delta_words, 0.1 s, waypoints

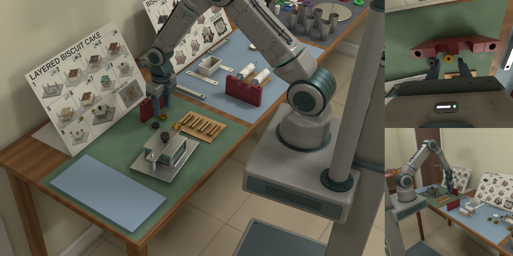R -95 1135 1460, 0 100 0, 58 0 81, 44. Base. Camera 1982, 1 64 77, 100 -1 0

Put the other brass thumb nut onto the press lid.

R down 8 near 2 close 6 B500500500
